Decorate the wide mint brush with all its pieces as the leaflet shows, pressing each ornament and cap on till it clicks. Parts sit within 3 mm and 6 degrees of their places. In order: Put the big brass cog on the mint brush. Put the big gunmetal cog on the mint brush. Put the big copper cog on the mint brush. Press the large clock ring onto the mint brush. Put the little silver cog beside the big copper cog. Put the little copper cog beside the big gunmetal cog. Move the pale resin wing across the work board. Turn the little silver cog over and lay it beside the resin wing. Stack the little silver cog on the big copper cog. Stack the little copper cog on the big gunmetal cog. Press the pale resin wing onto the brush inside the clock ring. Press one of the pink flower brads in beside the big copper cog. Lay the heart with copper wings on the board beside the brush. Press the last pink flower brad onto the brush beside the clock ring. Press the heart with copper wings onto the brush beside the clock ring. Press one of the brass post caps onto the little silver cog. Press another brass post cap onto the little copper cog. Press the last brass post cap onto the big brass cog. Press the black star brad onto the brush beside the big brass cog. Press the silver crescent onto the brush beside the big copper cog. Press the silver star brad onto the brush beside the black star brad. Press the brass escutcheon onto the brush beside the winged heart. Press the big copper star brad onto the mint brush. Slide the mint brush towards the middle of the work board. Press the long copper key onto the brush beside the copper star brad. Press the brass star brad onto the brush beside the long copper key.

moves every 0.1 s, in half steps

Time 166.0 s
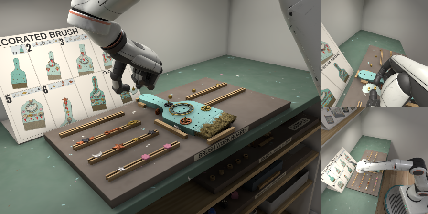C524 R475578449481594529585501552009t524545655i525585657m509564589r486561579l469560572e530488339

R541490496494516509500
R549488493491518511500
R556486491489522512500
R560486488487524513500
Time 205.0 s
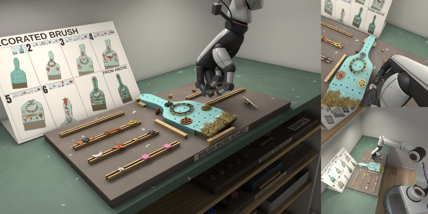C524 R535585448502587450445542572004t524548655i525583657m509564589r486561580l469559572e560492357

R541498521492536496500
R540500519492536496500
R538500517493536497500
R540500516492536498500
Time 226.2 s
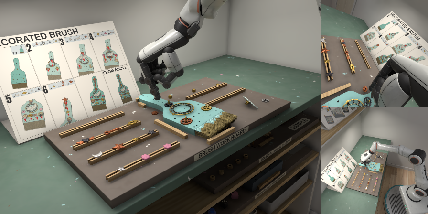C524 R492582452500600501402500521000t530562614i524568677m509562606r486557594l469555585e550490353

R502498499498468501500
R499498498497472499500
R499498498497480499500
hold
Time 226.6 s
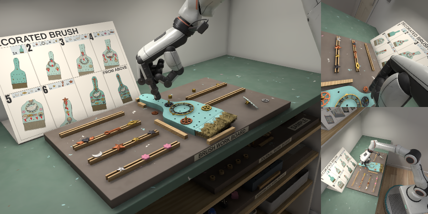C524 R492582452500600500400500500000t530562614i524568677m509562606r486557594l469555585e549495359

hold
hold
R499510496500506510500
R498522494501512519500
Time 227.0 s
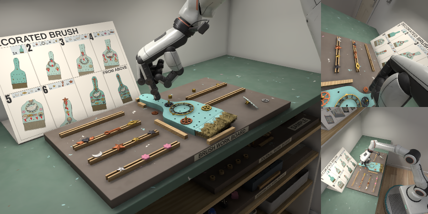C524 R492583452497600500400497501000t530562614i524568677m509562606r486557594l469555585e550495359

R502530496501510519500
R505530497501504516500
R503526498
R503520498
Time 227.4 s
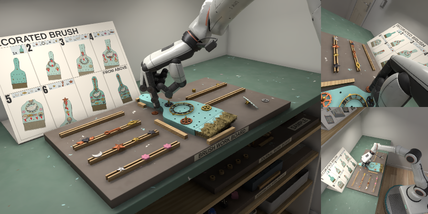C524 R492590451486599500401486505000t530562614i524568677m509562606r486557594l469555585e552495360

R501512497
R501508497
hold
R501500497
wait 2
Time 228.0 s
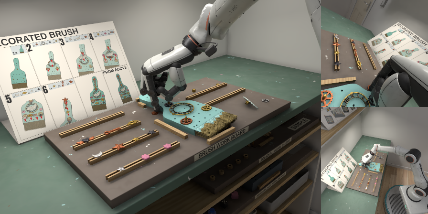C524 R492592451486599501401486505000t530562614i524568677m509562606r486557594l469555585e552495360

R499502498
R496502498
R496502498
R494500499
R493500497
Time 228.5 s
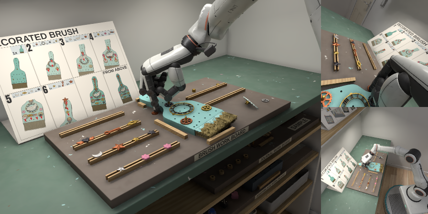C524 R491592452486599500401486505000t530562614i525566676m509562606r486557594l469555585e551495360

R493500497
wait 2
Ri500502501
Ri500503501
R499500498
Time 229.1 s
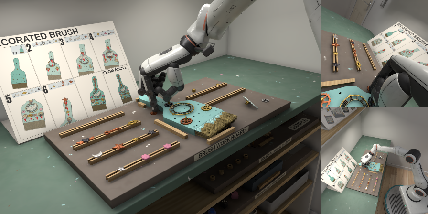C524 R490592452486599500401486505000t530562614i525567676m509562606r486557594l469555585e551495360

R496500498i499503501
R493500497i499504501
R489500495
R487500495
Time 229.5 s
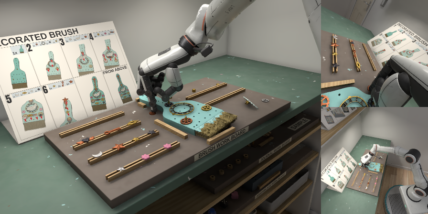C524 R489592451486599500401486505000t530562614i525566676m509562606r486557594l469555585e550495360

R487500495i499505502
R485500496i499506502
R485500496
R485500496i499506502
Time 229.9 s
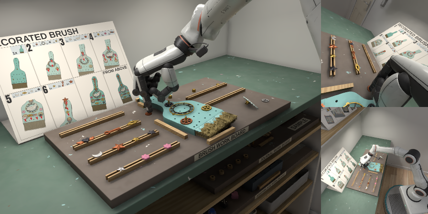C524 R486592451486599500401486505000t530562614i525567677m509562606r486557594l469555585e549495360

R485500496
R485502496501500502500i499504501
R488502496
R489502495i499503501
